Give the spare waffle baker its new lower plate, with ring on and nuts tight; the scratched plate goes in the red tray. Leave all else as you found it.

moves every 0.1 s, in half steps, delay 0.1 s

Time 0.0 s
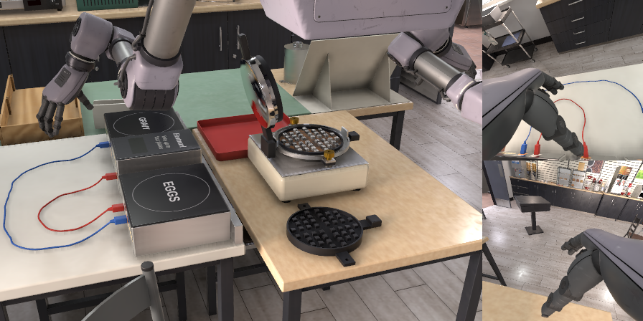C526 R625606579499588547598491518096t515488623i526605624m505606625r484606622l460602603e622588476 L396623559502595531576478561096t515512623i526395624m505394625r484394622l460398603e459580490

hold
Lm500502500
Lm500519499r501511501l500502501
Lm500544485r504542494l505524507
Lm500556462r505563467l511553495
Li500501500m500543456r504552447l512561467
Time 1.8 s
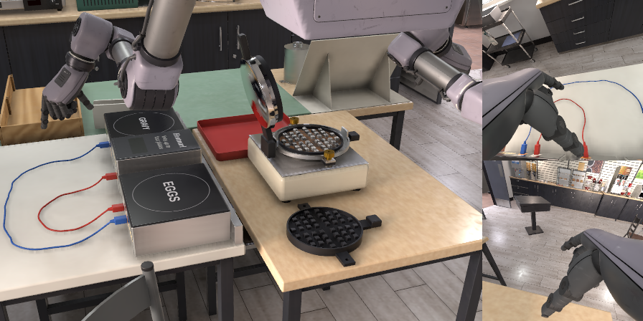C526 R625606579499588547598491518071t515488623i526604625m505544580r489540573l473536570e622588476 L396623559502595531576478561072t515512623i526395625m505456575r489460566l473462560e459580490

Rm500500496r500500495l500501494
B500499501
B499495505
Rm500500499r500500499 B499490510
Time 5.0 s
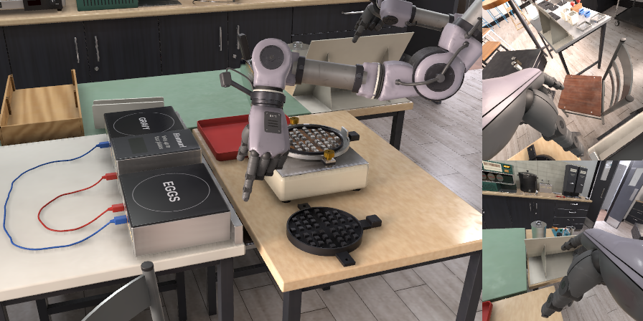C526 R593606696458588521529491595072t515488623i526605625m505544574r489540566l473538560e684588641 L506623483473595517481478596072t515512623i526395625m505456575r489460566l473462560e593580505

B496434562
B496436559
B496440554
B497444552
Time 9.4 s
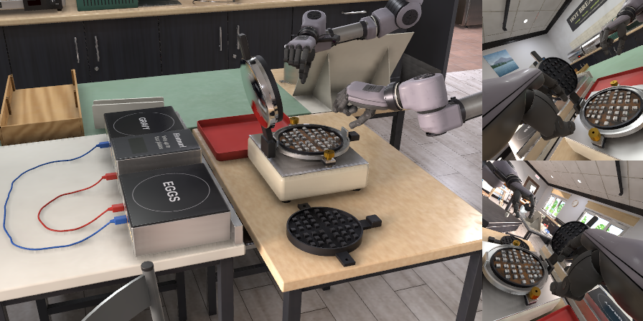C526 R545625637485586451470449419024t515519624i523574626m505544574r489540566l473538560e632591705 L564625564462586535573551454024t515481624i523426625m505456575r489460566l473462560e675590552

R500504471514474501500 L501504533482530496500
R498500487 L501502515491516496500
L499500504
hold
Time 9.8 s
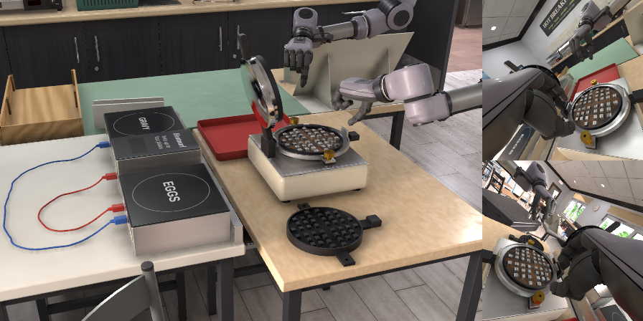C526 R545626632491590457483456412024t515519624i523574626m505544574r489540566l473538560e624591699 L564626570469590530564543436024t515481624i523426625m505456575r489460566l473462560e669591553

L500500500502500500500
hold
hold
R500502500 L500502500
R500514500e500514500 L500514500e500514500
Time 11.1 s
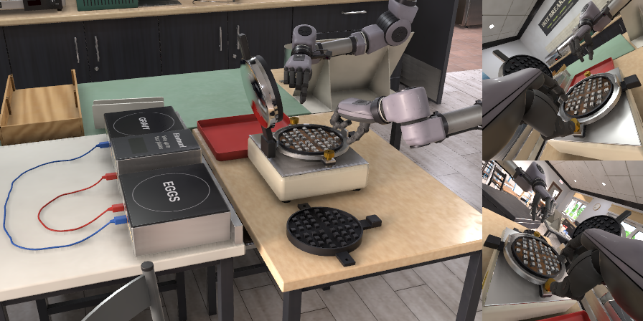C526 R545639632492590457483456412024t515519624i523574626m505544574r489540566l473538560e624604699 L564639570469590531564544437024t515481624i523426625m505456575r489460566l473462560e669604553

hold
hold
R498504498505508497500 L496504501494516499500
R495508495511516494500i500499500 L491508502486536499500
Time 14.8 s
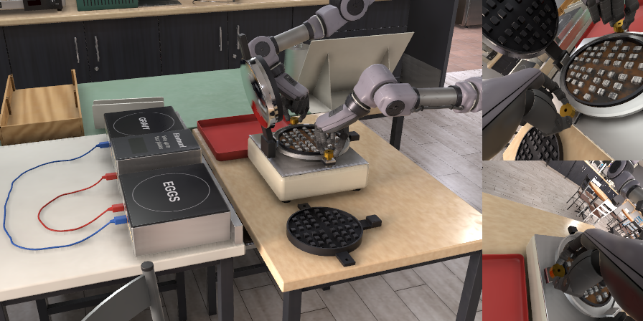C526 R539652626500600499594500466011t515528624i522563625m505545563r488542556l472539551e579576666 L557652570500600501598500483010t514471624i522437625m505456564r488458556l472461552e660606568

R498502502502588500500t500499500 L498502500498590500500i500499500
R498502502500610500500t500499500i500501500 L498500500500614500500t500501500i500499500
R497500504498614500500t500498500i500501500 L497500504502620500500t500502500i500499500
R499500504498614502500t500498500i500501500 L497498504502620498500
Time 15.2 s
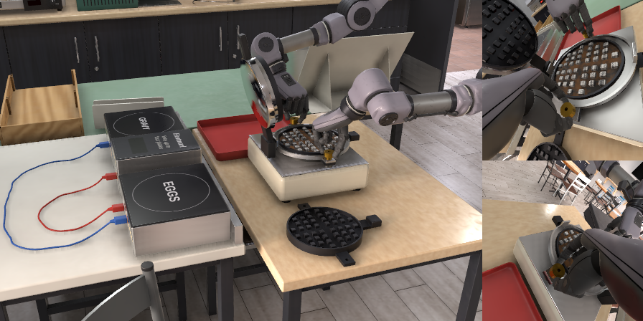C526 R539652626500600501566501425013t514527624i522566626m505544564r488541556l473539552e589588673 L556653570500600499578499437013t514473624i522434626m505456565r488459557l473461553e652603561

R499500504500614502500 L499498504502620498500i500500499
R500500502498616500500t501500500 L499496506502620498500
R500500502498616500500t501501501i500498500m500500510r500499510l500499507 L501498506502622498500t501498500i500499500m500501509r500501509l500501506
R502500502500616502500t501504501i500496500 L501496504502620498500t501495500i500498500
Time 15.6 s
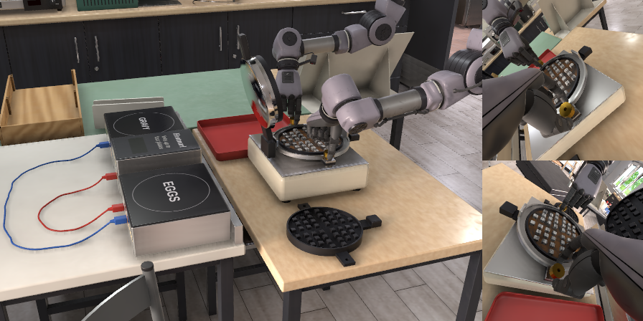C526 R538652627500600501491501400015t514525624i522567626m505544564r488541556l473539552e609600683 L556653571500600499504499400015t514474624i522433625m505456565r488459557l473461553e630594557

R502500502500610502500 L501496504502614498500i500503500m500500507r500500507
R502498500497568504500t501501499 L502496502500572498500t501489497i499510497m500499500r500499499l500500499
R500498502500520502500t501507498i499492498m500500499r500500499l500500499 L501496504500522498500t502483495i499517495m500500497r500500497
R498500498500460500500t502515496i499486495m500500497r500500497l500500497 L500498502500458500500t502482494i499517494r500500497
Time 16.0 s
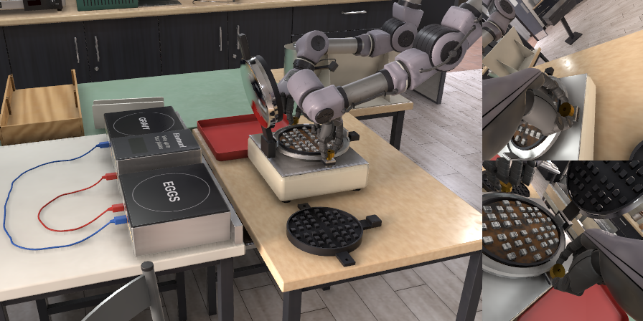C526 R539652628500600500429500429012t514527625i522565626m505544574r489540566l473538559e625605683 L557653571500600500437500422011t515471624i522434625m505457573r489460565l473462559e612581560

R498500498500412500500t502518495i498482493 L498498500500410500500t502481494i499516495m500500497r500500497l500500498
R498500498500390500500t503519494m500500497r500500497 L496498499500388500500m500500497r500500497l500500498
R498498498500386500500t503520494i498481493m500500497r500500497l500500498 L496498499502382500500t503481494m500500497l500500498
R498498498500386500500m500500497l500500498 L496498499502380502500m500500497r500499497l500500498
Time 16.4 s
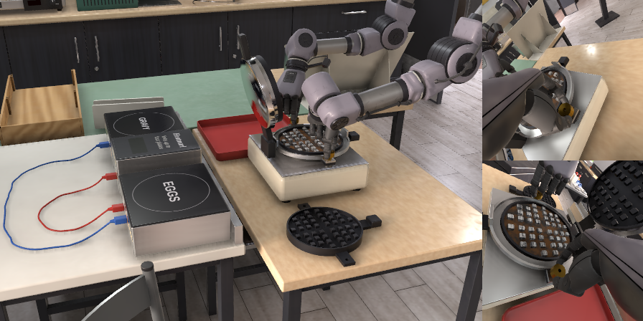C526 R539653627500600501481501402009t514529624i522563625m505544571r489540562l473538556e609601683 L557653571501600499493499400009t514470624i522435625m505457569r489460561l473462555e630594557

R498498498500386500500m500500497r500500497l500500498 L496498499500382502500m500500497l500499498
R500498498500384500500t504519494i499482493m500500497r500501497l500501498 L496496497500382502500
R501496496500384498500t503517495m500500497l500501498 L496496497500382502500m500500497r500499498l500499498
R501494496500384498500t503516495i498484494m500500497r500501498l500501498 L498494498500380502500
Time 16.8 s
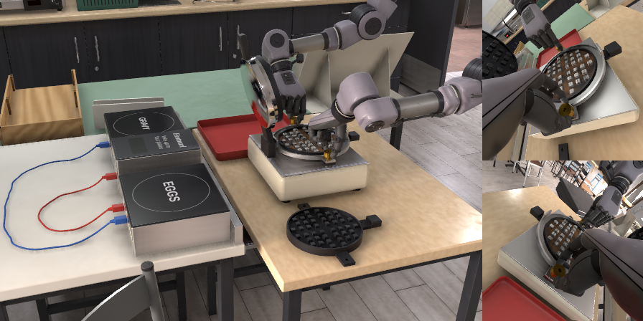C526 R539653627499600500549500413009t514530624i522563625m505544567r489540559l473538554e595592677 L557653570501600500562499422009t514470624i522436625m505457565r488459558l473461553e647601559

R500494498502390498500t503515496m500500497r500501498l500501498 L499492496500388502500
R502494498502430498500i499485495m500501498 L497492495500428502500m500499499r500499499l500499499
R500494498502472498500t503514496m500501498r500501499l500501499 L495494495500472502500
Ri499487495r500501499l500501499
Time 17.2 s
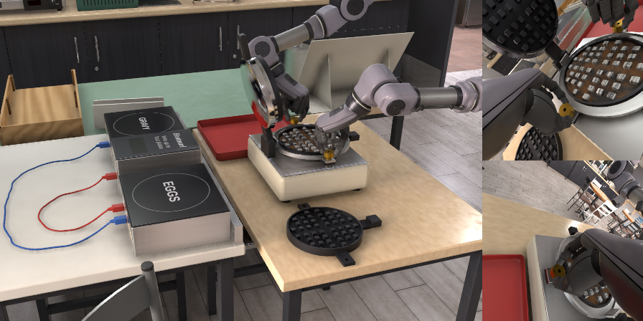C526 R540652626500600500594500466010t514529624i522563625m505544564r488542557l472539552e579577666 L557652570501600500599499483009t514470624i522435625m505456563r488458557l472461552e660606568

Rt503514496i499488496
Rt502510497i499492497 Lt503486496i499512496
R497498495500502500500t501504499i500497499 L495496497t501495499i500504499
R493500493500510500500t501500500i500501500r500499501l500499501 L495496497500510500500t500501500i500499500
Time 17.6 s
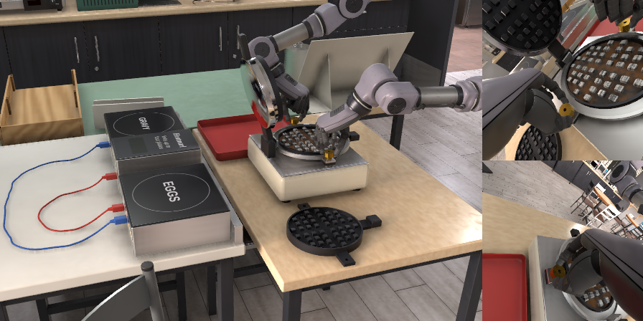C526 R540652627500600500595500469011t514528624i522562625m505545562r488543556l472540551e578576666 L557652570500600500599500486010t514470624i522435625m505456563r488457556l472460551e661606568

R493500493500548502500t500499500 L494498499500550500500
R493500494500588502500i500501500 L494500499500592500500i500499500
R498502502500612500500t499498500 L496500499500616498500t500499499i500498500
R495500503500614500500t500497500i500502500 L497500504500620498500
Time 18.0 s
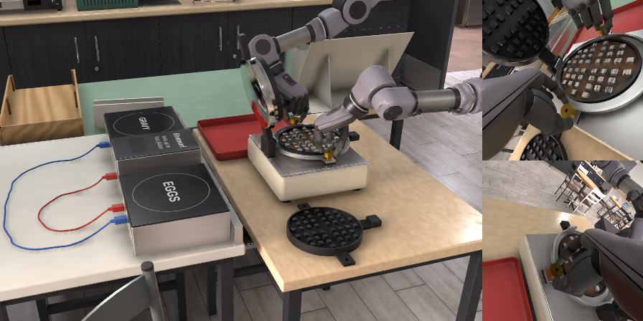C526 R539652625500600500580500440013t514527624i522565626m505545562r488542556l472539551e584583670 L556652570500600500589500455013t514473624i522434625m505456563r488457556l472460551e656604563

R497502505500616500500t500497500 L497500504502622500500i500499500
R499502504498616500500m500500501 L499500504502622498500i500501500
R501502504498618500500i500501500m500499505r500499503l500499503 L501498504502622498500t500501500i500501500m500500502r500501502l500501501
R501500504500616502500t501503500i500498500m500499512r500498510l501498508 L501498504502622498500t500500501i500499501m500501511r500503510l501502508
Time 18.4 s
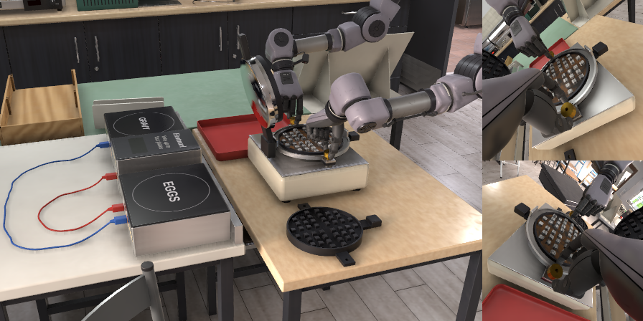C526 R538652626500600501512501401017t514524624i522567626m505545563r488542557l472539552e603598680 L556652571500600499526499403014t515473624i522433625m505456563r488457556l472460551e636597558

R504500503500616502500t501506500i499496500 L503498505502622498500t501497501i500502501m500501511
R502500502498608502500t502504499i500497499 L505496505501614496500i500499500
R502498500498568502500t502509498i500492497m500501500r500501500l500501500 L504496503501572496500t501495499i500506499r500500502
R502498498500522502500t503516496i499487495m500500497r500500497l500500498 L502496500500524498500t501488497i499513496m500500498r500500498l500500499
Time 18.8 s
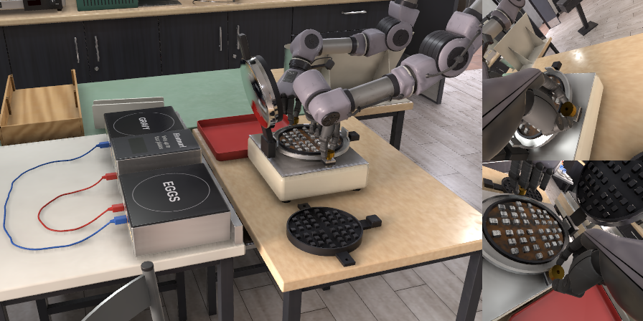C526 R538652627501600500437501422013t513526624i522564626m505544574r489540566l473537559e622605683 L556653571499600500446499416012t515472625i522434626m505457573r489460566l473462559e615584559

R501500496500460502500t503520494i498484494 L503498496500460498500t501481494i498520494m500500497r500500497l500500497
R499500494500414500500m500500497r500500497l500500498 L501500496500410498500t501481494i498520493m500500497
R497500493500390500500t504520494i499484494m500500497r500500497l500500498 L499498496502386500500t503480493m500500497r500500497
R499498494500384500500m500500497l500500498 L499498496502382500500t506481494m500500497r500500497l500500498
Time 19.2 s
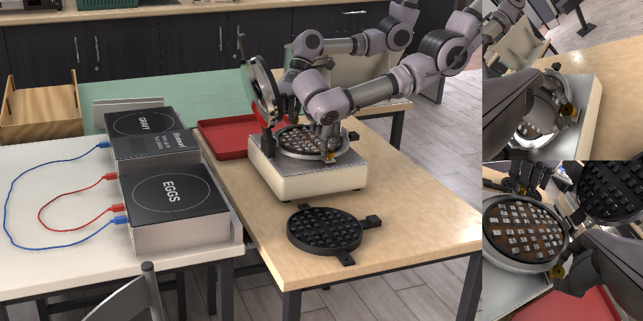C526 R538652627500600501452501412010t513528624i522561624m505544571r489540563l473537557e619604683 L556652571500600499462499407008t512470624i522437625m505457571r489460563l473462557e618586558

R499498496500386500500i499485495m500500497r500500497l500500498 L501498496502382500500t506483495i498517494m500500497l500500498
R499500496500386500500m500500497l500500498 L501498496500382500500t507484495i499516494m500500497r500500497l500500498
R499500496500384500500 L503500496500380502500t506485495i499514495m500500497l500499498
R501498496500384498500t502519495i499484494m500500497r500501497l500501498 L502500498500382502500t506486496i499513496m500500497r500499497l500499498
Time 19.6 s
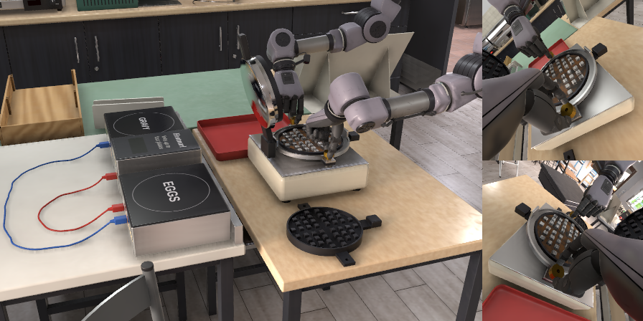C526 R539652626499600500531501405010t514528624i522562625m505544567r489540559l473537555e599595679 L556652570501600499545499411008t513470624i522437625m505457568r489460560l473462554e641599558

R501498496500384498500 L502498498502382502500t505487496i499512496m500500497l500499498
R501498496502394500500t501513496i499487495r500500499 L502498500502390502500t504490497i499509497
R500498498502432500500t500504499i500495499m500500501r500499501l500499500 L502498502500430502500t502496499i500503499m500500501r500501501l500500501
R498498498502478500500t500499500i500499500m500500502r500499502l500499501 L500498502500480502500t500499500i500499500
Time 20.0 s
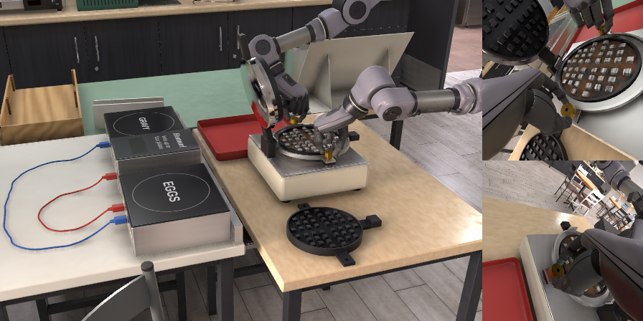C526 R539652626500600499590500456010t515529624i522563625m505544564r488541557l473538553e581579667 L557652570501600500596499472009t513471624i522437625m505457564r488459557l473461552e658605566

R496500499502540500500t500499500i500501500 L497500504500544500500t501500500
R496502501502588500500t500499500 L497500504500590498500t501500500i500499500
R495502503500612500500t500498500 L496500501500614500500t501500500i500499500
R497502504500616500500t500498500i500500499 L495500503502620500500t499501500i500497500
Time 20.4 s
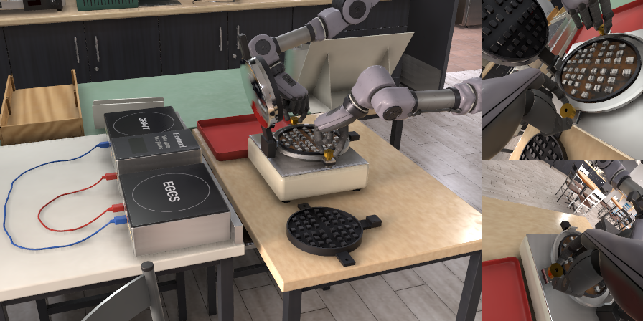C526 R539652625500600500581500441012t515527624i522565625m505544566r489540559l473537554e584583670 L557652570501600500589499455012t514473624i522435625m505457566r489460558l473461553e656604563

R499502504500616500500t500498500i500501500 L497500504502620500500t499501499
R501502504500618500500 L499498504502622500500
R501502504498618500500 L501498504500622498500t501501500i500500499m500500502r500500502l500501501
R501502504498616502500m500500508r500500507l500500506 L501498504500620498500t502499500i500501500m500500509r500500508l500501506
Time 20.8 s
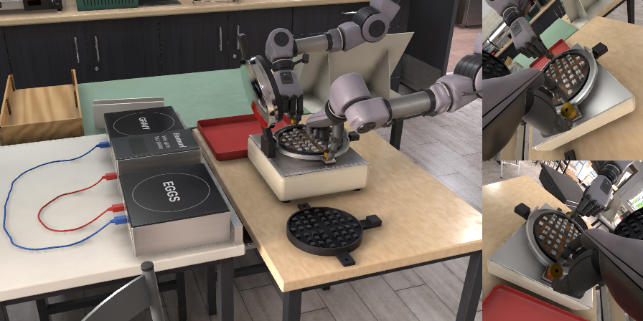C526 R538652626500600501512501401015t515525624i522565625m505544566r489540559l473537554e603598680 L556652571499600500525500403015t513474624i522432625m505457566r489460559l473461554e636597557

R501500504500614502500i500497500 L501498504500618498500t502496500i500504500m500500508
R504500503500610502500t501505499m500500506 L504498503500612498500i500502501
R502498500498570502500t501512498i499491498m500500499r500501500l500501499 L502496502500572498500t501496500i500504500
R502500500500520502500t502519495i499486494m500500497r500500497l500500497 L502498500500522498500i500504499
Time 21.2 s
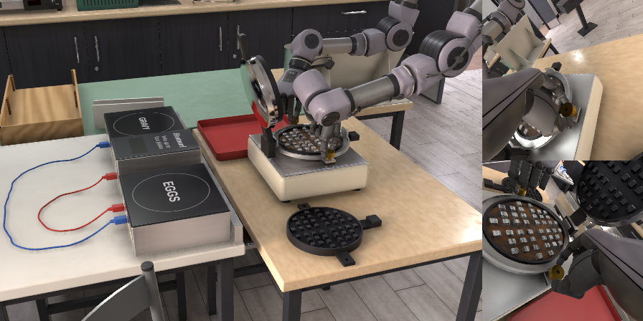C526 R538652627501600501437501422015t514524624i522564625m505544574r489540565l473537559e622605683 L556652571499600500446500416012t515472624i522434626m505457574r489460566l473462559e615584559

R501500496500460500500t503520495i499485494m500500497 L500500498498458498500t501490497i499511496m500500498r500500497l500500498
R499500494500414500500t504520495i499483494m500500497r500500497l500500498 L499500496498410498500t501488496i499513495m500500497
R499500496500392500500t504518495i499486495m500500497r500500497l500500498 L499500496500388500500t502486496i499513495m500500497r500500497l500500497
R499500496500386500500t504520494i498484494m500500497l500500498 L501500494500382500500t503485495i499514495m500500497r500500497
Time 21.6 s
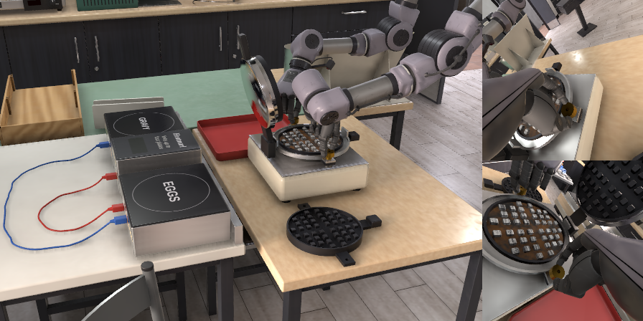C526 R538652627500600501452501412011t513527624i522562624m505544570r489540562l473537556e619604683 L556652572500600500462500407010t513471624i522436625m505456572r489460564l473462558e618586558

R501500494500386500500m500500497r500500497l500500498 L501500496500382500500t504483495i499516494m500500497r500500497l500500498
R501500496500384500500m500500497l500501498 L503500496502380500500t505483495m500500497l500500498
R501498496500386498500t503519495m500500497r500501497l500501498 L503498496502380502500t506482495i499516494m500500497r500500497l500500498
R501498496500386498500 L504496499500380502500m500500497l500500498
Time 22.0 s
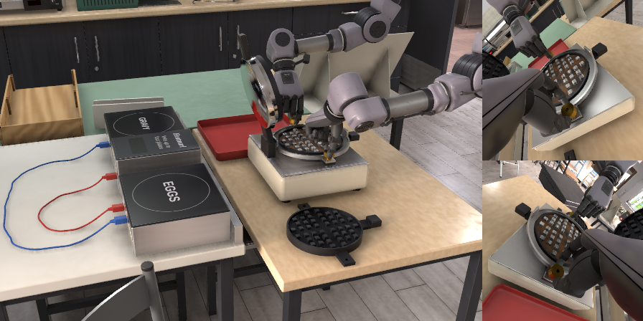C526 R538652626499600500532500405010t514528624i522562625m505544566r489540559l473538554e599595679 L556652570501600499544499410009t512470623i522437624m505456569r489460561l473462555e641599558

R500496498502386500500t503518495m500501498l500501498 L504496501500382502500
R502494498502394500500m500501498r500501499 L504494501502390502500m500500497r500499498l500499498
R502494500502428498500 L502494502502426502500
L499494504
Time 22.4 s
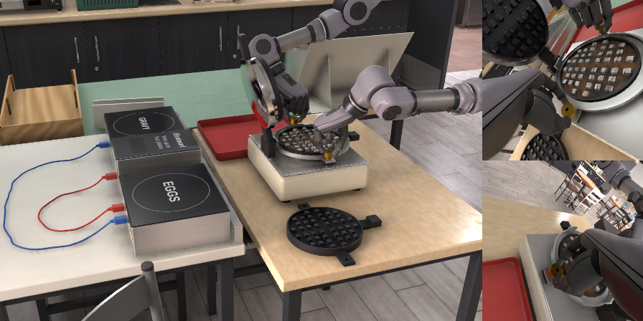C526 R539652625500600499590500456010t515529624i522563625m505545564r488541557l472539552e581579667 L557652569501600500596499472008t512470623i522437625m505456565r489460558l473462553e658605566

Rt502518495i498481493r500501499l500501499 Li499517494m500499498r500499499l500499498
hold
Rt503513496i499485495l500501500 Lt505487497i499513496m500499499l500499499
R498500502t502504499i500495499l500500501 L497498505t502496499i500505499m500500501l500500501
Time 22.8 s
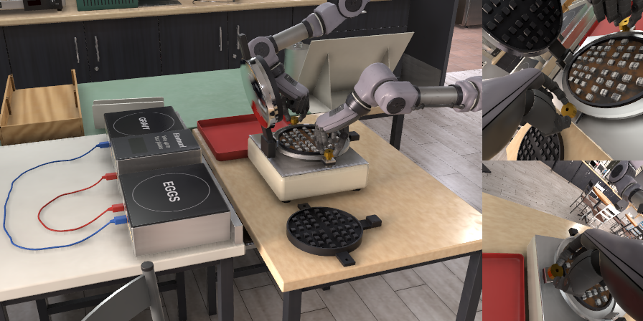C526 R540652625500600500595500468009t513530624i522562625m505545563r488543556l472540551e578575665 L557652569500600500599500484009t512470624i522436625m505456563r488458557l472461551e660606568

R497502504500508502500t501500500i500501500r500499501l500499501 L497502505502508500500t500501500i500500499m500501501r500501501
R495502505500546502500t500499500 L495502505500548500500i500499500m500501501l500501501
R495504505500588500500i500500499 L497502505500590500500
R497504505500610500500t500498500i500500499 L495502503500612500500t501499500i500499500
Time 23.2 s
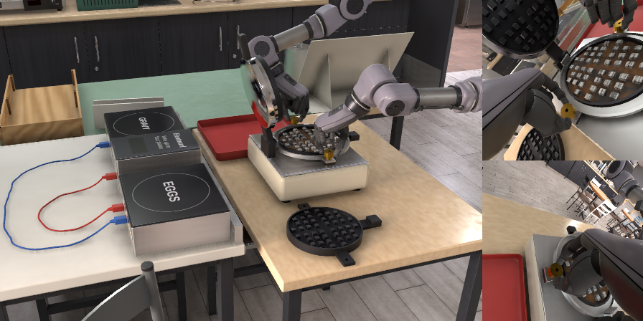C526 R539652625499600500590500456011t513529624i522565626m505545563r488542556l472539551e581579667 L556652570500600500596500471012t512473624i522435625m505456564r488459557l472461552e658605566

R497502504500614500500t501498500i500500499 L495500503502616500500t500500499i500499500
R497500504500616500500 L495498503502620500500
R497500505498616500500t500499500 L497498504502620498500i500501500
R501502504498614502500 L499498506500618498500i500501500
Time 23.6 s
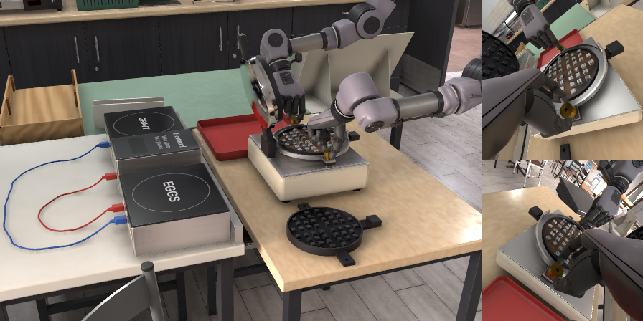C526 R538652626500600501531501405014t514527624i522566625m505545563r488542556l472539551e598595679 L556652570500600499544500410013t512473623i522434625m505456564r488459558l473461552e641599558

R503502505500616502500t501501500i500502501m500499511r500498510l501498508 L501498504500620498500t503501501i500499500m500500511r500501508l500501507
R504502503500616500500t502504500i500499501 L501498504500620498500t503498501i500502500
R502500502498608502500t502501501i500498501 L502496502500610498500r500500507
R502500500498570502500t501499500i499496500 L502496502500572498500t501496501i500499501
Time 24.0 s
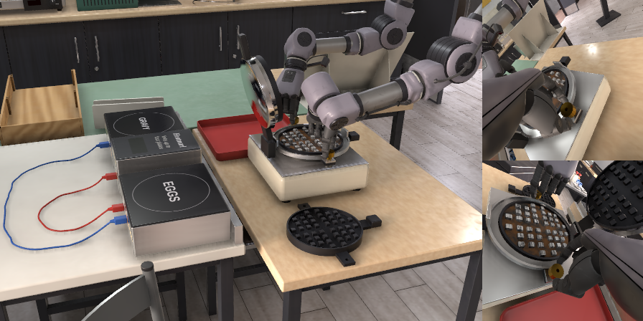C526 R538652627501600501443501418014t514526624i522566626m505543572r489540565l473537558e623605683 L556652572499600501453500412012t515473624i522434625m505457573r489460565l473462558e614583559

R502500498500518502500t502506498i500495498r500500499 L502498498498520498500t501496499i500505499m500500499
R498502498500458500500t502514496i499489496m500500497r500500497l500500498 L498500498498458500500t501488496i499512496m500500497r500500497l500500498
R498502498500412500500t502515496 L498502498498410500500t502485495i499516494
R499500496500390500500t501515497i499490497m500500497r500500497l500500497 L499502496500386500500t502485495i499516494m500500497l500500497
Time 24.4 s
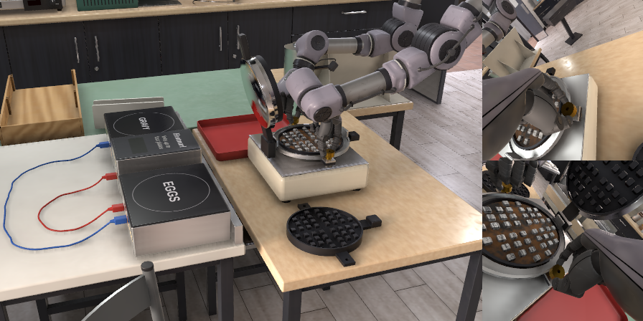C526 R538652627500600500437501422011t515527624i522562624m505544573r489540565l473537559e623605683 L556652572500600500446500416010t515470624i522435625m505456573r489460565l473462559e614583559

R499500496500386500500t501516496i499488496m500500497r500500497l500500497 L499500496500380500500t503484495i499516494m500500497r500500497
R499500496500384500500t501517495i499486495m500500497 L501500496500378500500m500500497l500500498
R498500498498382500500t502518494i499485494m500500497r500500497l500500498 L500500498500380500500t504484495m500500497r500500497l500500498
R500500498500382500500t502519494i499483494m500500497r500500497l500500498 L500500498502380502500i499515495m500500497r500500497l500500498
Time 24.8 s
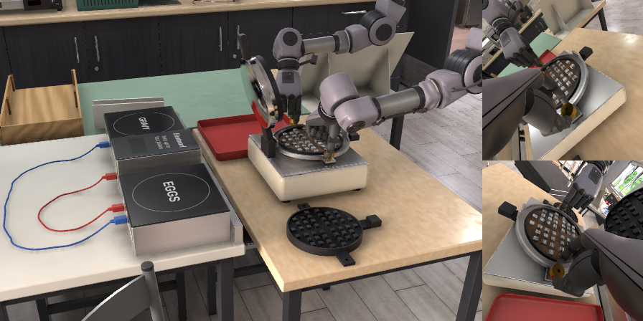C526 R539652627500600501510501401010t515529624i522562625m505544569r489540561l473537555e604598681 L556652571501600499524499403008t513470623i522437624m505456569r489460561l473462556e635596558

R501500496500384500500m500500497l500501498 L500500498502380502500
R501500496500386498500m500500497r500501497l500501498 L502500500500382502500t506483495m500500497r500499497l500499498
R500498498502394498500t501513496i499486495r500501499 L502498500500390502500t504487496i499511496r500499499
R500498498502430500500t500504499i499495499m500500501r500500501l500499500 L500498502500428502500t502495499i500503499m500500501r500500501l500500499
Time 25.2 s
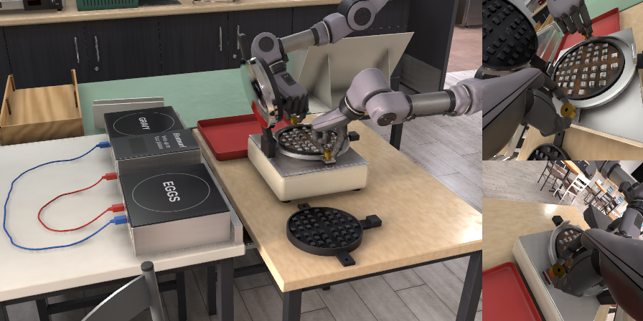C526 R539652626500600499580500440009t515530624i522563625m505544565r489540558l473538553e585583671 L556652570501600500589499454009t512470623i522437624m505456566r488460558l473462554e655604563

R500498500500478500500t500499500i500499500m500500502l500499501 L499498504502478502500t501500500i500499500l500501501
R496500499500540500500t500499500i500501500 L497500504500540500500t501500500i500499500
R496502501502586500500t500499500 L497500504500588500500t501500500i500499500
R497502504502612500500t500499500i500500499 L495500503500614500500t501500500i500499500
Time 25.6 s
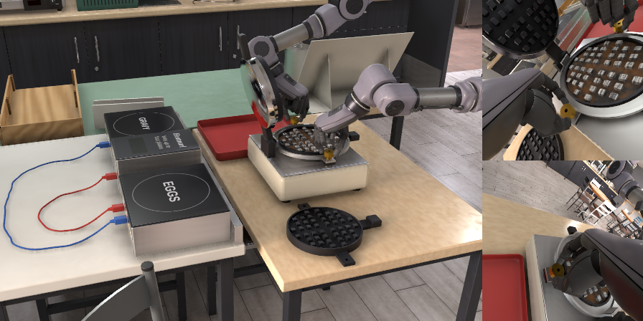C526 R539652626500600500586500449012t515528624i522566625m505544566r489540559l473537553e584583670 L556652570501600500593499464012t512473624i522436625m505456567r489460559l473462554e655604563

R497500504500616500500t500499500 L493500503502620500500i500499500
R499500504498614500500t500499500 L495498503502618500500
R499502504498614500500 L497498504502618500500t500498499
R501502504498614500500 L499500504500618500500i500501500
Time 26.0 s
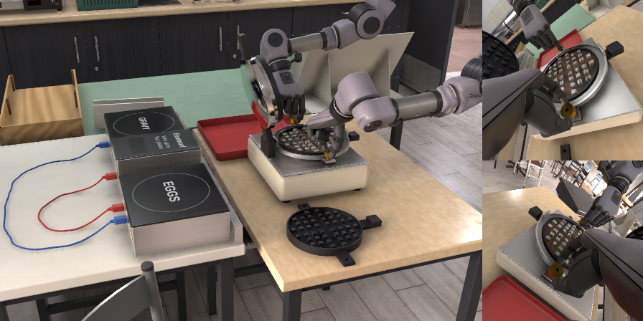C526 R538652626500600501531501405013t515527624i522566625m505544566r489540559l473537554e598595679 L556652571500600499544499410013t513473624i522435625m505456567r489460559l473462554e641599558

R501502504500614502500t500499501i500502501m500500508r500500507l500500506 L499498504500618500500t502500500i500498501m500500507r500500507l500500506
R503502505500616502500i500499501 L501498504500618498500
R504502503500608502500i500498501 L504498503500612498500t503494499i500506498m500500505r500500505l500500504
R500500500498570502500i500496500m500500502 L502496502498572498500t502485497i499514496m500500498r500499498l500499498
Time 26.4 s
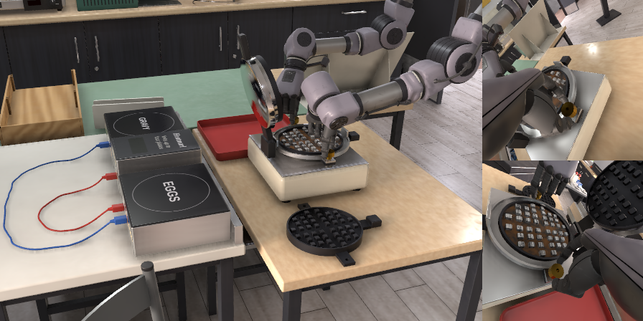C526 R538652627501600500443501418015t514525625i522566626m505544573r489540565l473537559e623605683 L556652571499600501453500412013t514473624i522433625m505456573r489460565l473462559e614583559

R498498500500520502500t501510498i499494498m500500499r500500499l500501500 L500498502498520498500t500502501i500499501m500500501r500500501l500500501
R500500498500460500500t502518496i499488496m500500497r500500497l500500498 L500500498498458498500t501496499i500505499m500500501r500500501l500500501
R501500496502412500500 L499500496498410500500t502490497i499510497m500500498r500500498l500500499
R498500498500388500500t502513497i499491497m500500497r500500497l500500497 L501502496500386500500t501490497r500500497
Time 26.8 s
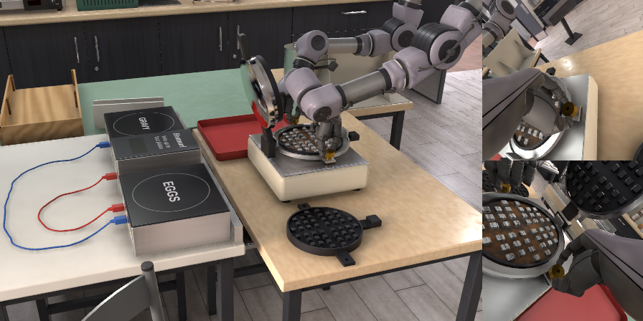C526 R538652627500600500436500423012t514527625i522563625m505544573r489540565l473538559e623605683 L556652572500600500445500416011t514472624i522434626m505457573r489460565l473462559e614583559

R499500496500386500500t502514496i499488496m500500497r500500497 L501500496500382500500t502489497i499511496
R499500496498384500500t502516495i499486495m500500497l500500498 L501500496502378500500t503487497i499512496m500500497r500500497l500500498
R501500496500384500500t502517495i499484494m500500497r500500497l500500498 L500500498502380500500t504485496i499514495m500500497l500500498
R500498498500384498500t502519494i499482493m500500497r500501497l500500498 L500498498500380500500t504483495i499515495m500500497r500500497l500500498
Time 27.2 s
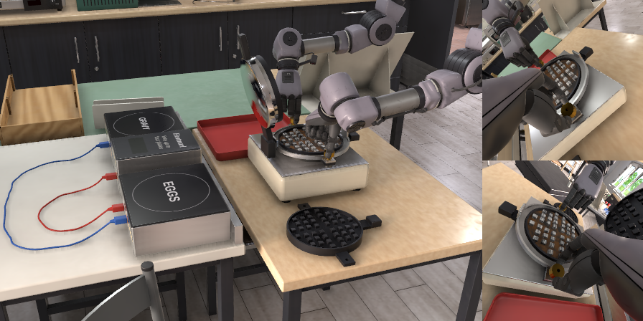C526 R538652627499600500511500401011t515528624i522563625m505544569r489540561l473538556e604598681 L556652571501600499524499403009t513471623i522437625m505456570r489460562l473462556e635597558

R500496498500386498500m500500497l500500498 L502498500500382502500m500500497r500499497l500500498
R500496498500386500500m500500497r500501498l500501498 L502496500500382502500t505481494i499516494m500500497l500499498
R502494498502392500500m500500497r500501498l500501498 L502494500502388502500m500500497r500499498l500499498
R500492500502430500500 L500494502501426504500
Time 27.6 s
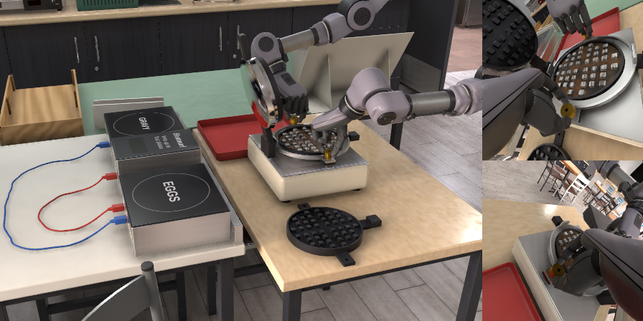C526 R539652626500600499580500440010t515529624i522563625m505544566r488541558l473538553e585584671 L556652570502600500589498454008t511470623i522437625m505456566r488459558l473462554e655604563

R498494500502470498500 Lt507481494i499516494m500499498r500499498l500499498
Rm500501499r500501499l500501499
hold
hold
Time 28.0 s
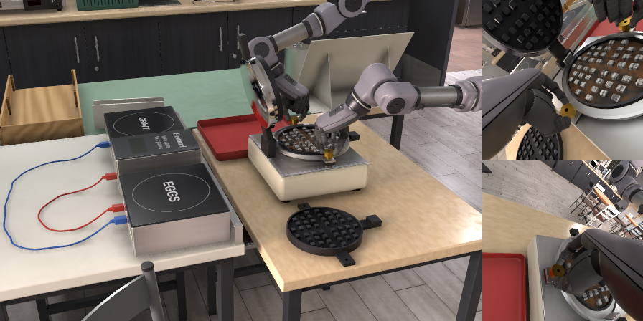C526 R539652626501600500595500468010t514529624i522564625m505544563r488542556l473539552e578575665 L557652570500600500599500485009t512470623i522437625m505456563r488458556l472460551e660606568

R498498500t502513496i499486495 L495498503500500500500t506486496i499513496
R498500500500510502500t501505499i500495499 L496500501500508500500t502495499i500504499
R498500502500548502500t500499500i500501500 L495500503500548500500t500501500i500499500
R496500501500588500500 L497500504500590500500
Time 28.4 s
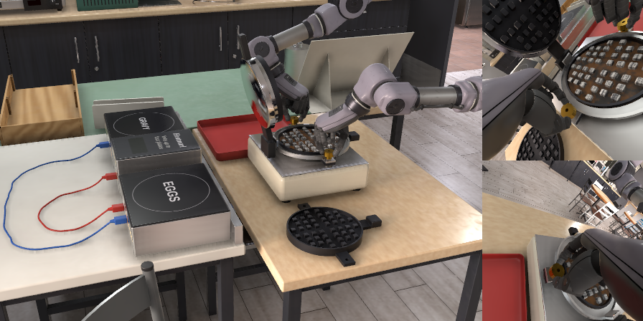C526 R539652626500600500593500463011t514529624i522565625m505545563r488543556l472539551e579576666 L556652570500600500598500479010t512471624i522437625m505455563r488457556l472460551e660606568

R497500504500610500500t500499500 L495500503500614500500i500499500
R499502506500614500500t501499500i500501500 L495500503502618500500t500500499i500499500
R501502506498612500500t500498500i500502500 L497500504502618500500i500499500
R499502504498614500500t500498500 L499498504500618500500t500501500i500499500
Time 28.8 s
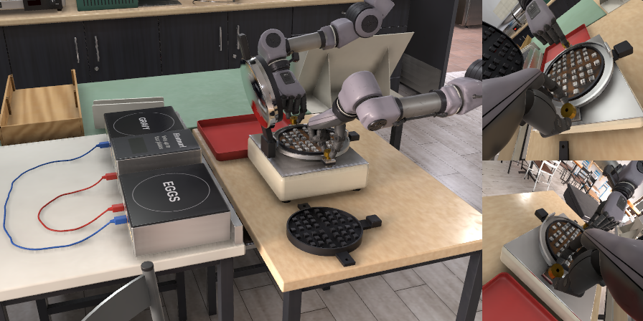C526 R538652626500600501540501409014t514527624i522566625m505545563r488543556l472539551e594592676 L556652570500600500553500415013t512473623i522435625m505455563r488457556l472460551e646601559

R499502504498614500500 L499498504500618498500
R501504504500614500500t502500500i500499500m500499511r500497510l501498508 L501498504500618498500t503501501m500501511r500502510l501502508
R503502505500616502500i500496500 L501498504500618498500t503497501i500498501
R504502503500610502500t501500500 L502498502498612498500t503496501r500502509
